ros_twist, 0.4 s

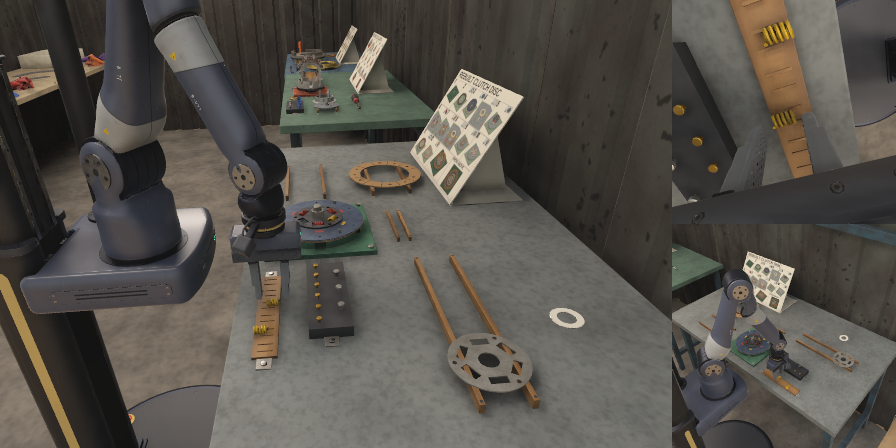R 314 -148 36, 0 1 -100, -100 0 0, 35. Base. Camera 386 -814 498, 6 89 -46, 100 -8 -3

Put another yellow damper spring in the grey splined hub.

twist: {linear: {x: 0.000, y: -0.002, z: -0.019}, angular: {x: 0.00, y: 0.00, z: 0.01}}
gripper: {position: 0.035}
cmd_vel: {linear: {x: 0.000, y: 0.000}, angular: {z: 0.000}}
